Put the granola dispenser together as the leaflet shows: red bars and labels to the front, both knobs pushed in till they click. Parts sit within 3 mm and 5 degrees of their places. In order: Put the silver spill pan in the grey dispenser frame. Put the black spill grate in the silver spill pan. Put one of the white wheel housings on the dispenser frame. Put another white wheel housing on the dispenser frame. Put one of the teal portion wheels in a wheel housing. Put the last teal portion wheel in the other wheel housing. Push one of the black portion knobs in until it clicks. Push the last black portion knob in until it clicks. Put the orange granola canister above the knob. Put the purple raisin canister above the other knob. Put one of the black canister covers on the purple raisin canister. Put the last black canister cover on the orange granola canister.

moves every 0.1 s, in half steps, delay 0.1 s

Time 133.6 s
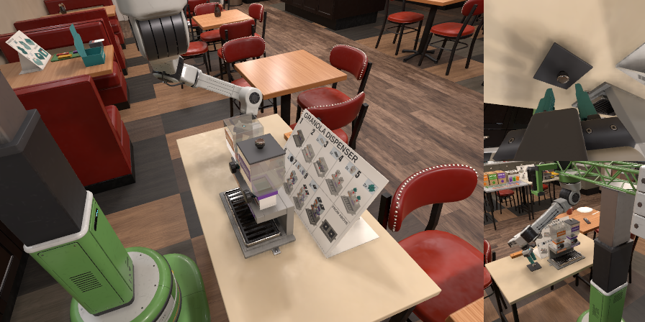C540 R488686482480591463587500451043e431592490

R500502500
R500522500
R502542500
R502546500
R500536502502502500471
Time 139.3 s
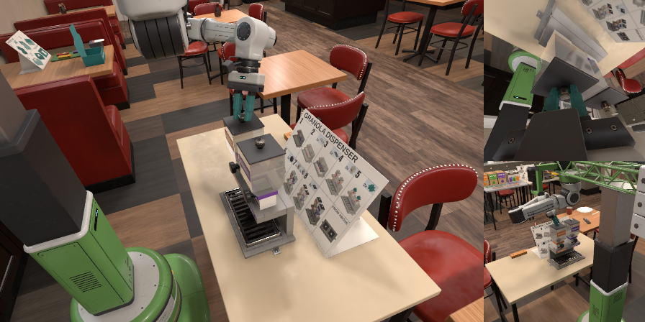C540 R494612427482591462591500458025e443563504

hold
hold
hold
hold
R500482498
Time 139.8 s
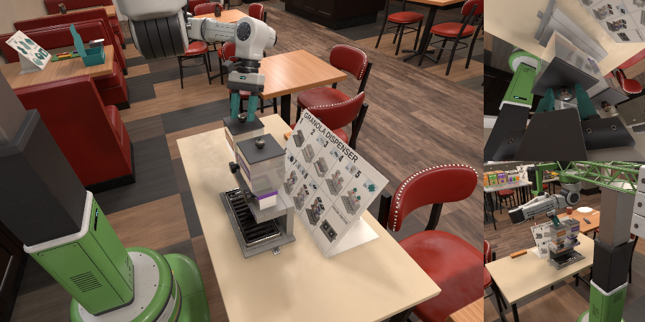C540 R494612427482591462591501458043e444563505

R500458498500500500540e505470509
R498434500500500500540e509460508
R498422500500500500540e512480504
R500424498498500500540e512496502
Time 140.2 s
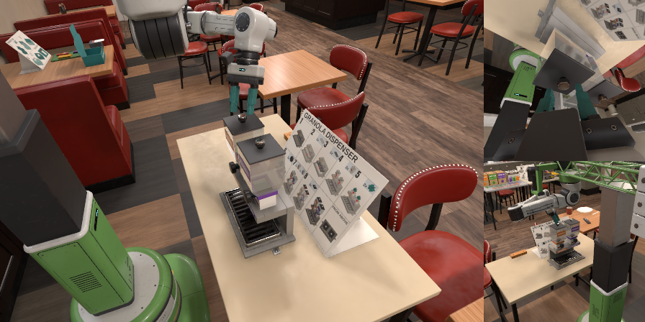C540 R494605427482591462591500458043e445558506

R500432498498502500540e518498501
R498454500500502500533e514496502
hold
hold
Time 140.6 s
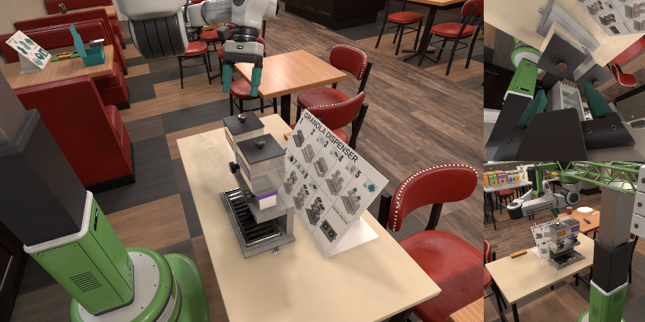C540 R494591427482591462590500457080e448557506

hold
hold
hold
hold
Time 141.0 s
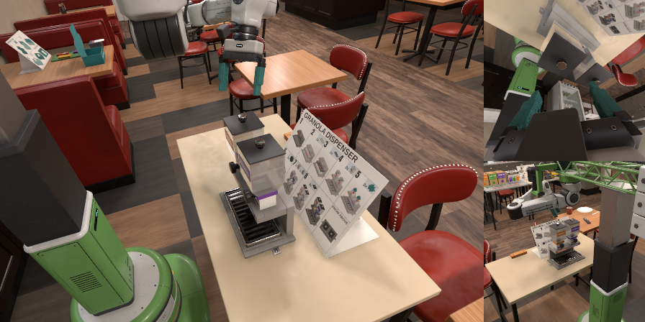C540 R494591427482591462590500457094e448557506

hold
hold
hold
hold
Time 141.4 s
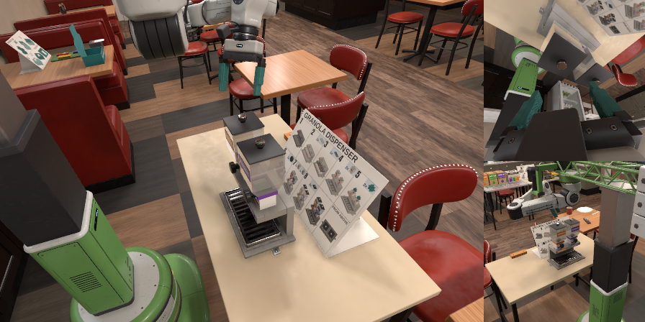C540 R494591427482591462590500457094e448557506

hold
hold
hold
hold
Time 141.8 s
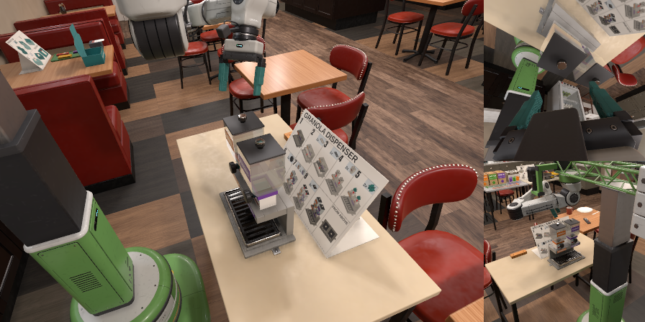C540 R494591427482591462590500457094e448557506

done
